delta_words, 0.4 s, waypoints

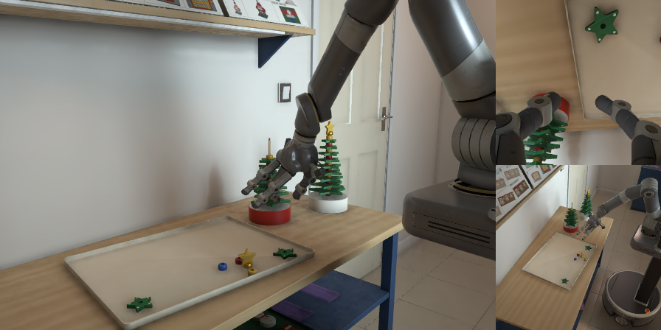R 110 320 1158, -20 92 35, -87 0 -50, 45, tips 0 -35 176, 30 125 157, 0 33 178, -30 124 157. Base. Camera 482, 0 20 98, 100 1 0

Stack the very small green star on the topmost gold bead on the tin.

R left 8 down 90 near 75 tipnear 1 cw 4 tipright 1 close 1t500500500i500500500m500499500r500500500 B500500500
